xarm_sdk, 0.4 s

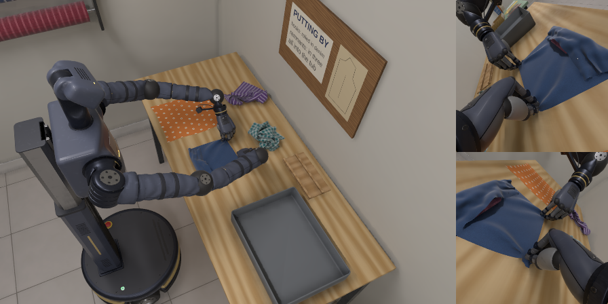R 637 -53 15, 0 0 -100, -9 100 0, 0, tips 12 49 123, 21 47 125, 3 49 125, -13 47 121, -28 49 110. L 615 135 15, 0 0 -100, -9 100 0, 0, tips 14 -39 125, 22 -48 125, 2 -47 125, -12 -47 122, -28 -49 109. Base. Camera 181 -938 1414, 24 56 -79, 92 -38 1
right.set_servo_cartesian([637.0, -53.2, 15.3, -179.8, 0.2, -175.1])
right.set_gripper_position(0)
right.move_thumb(12.2, 49.1, 122.8)
right.move_index(21.3, 47.3, 124.7)
right.move_middle(2.5, 49.2, 125.1)
right.move_ring(-12.9, 46.8, 121.2)
right.move_little(-27.8, 49.2, 109.6)
left.set_servo_cartesian([615.1, 134.9, 15.2, 179.9, -0.2, -174.9])
left.set_gripper_position(0)
left.move_thumb(13.8, -38.8, 125.3)
left.move_index(22.1, -48.1, 125.0)
left.move_middle(2.2, -47.5, 124.5)
left.move_ring(-12.4, -46.7, 122.0)
left.move_little(-27.9, -48.7, 109.4)
base.move(0.0, 0.0, 0.0)

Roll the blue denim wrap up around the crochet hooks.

right.set_servo_cartesian([636.5, -55.0, 25.6, -179.8, 0.0, -175.1])
right.set_gripper_position(246)
right.move_thumb(15.1, 23.3, 124.7)
right.move_index(21.6, 69.2, 125.8)
right.move_middle(3.0, 68.0, 125.7)
right.move_ring(-13.0, 69.8, 122.2)
right.move_little(-28.0, 73.0, 109.6)
left.set_servo_cartesian([615.3, 134.7, 10.7, 180.0, -0.3, -175.0])
left.set_gripper_position(3)
left.move_thumb(20.1, -77.4, 105.3)
left.move_index(18.6, -29.2, 115.5)
left.move_middle(4.7, -39.0, 120.2)
left.move_little(-27.8, -48.7, 109.4)
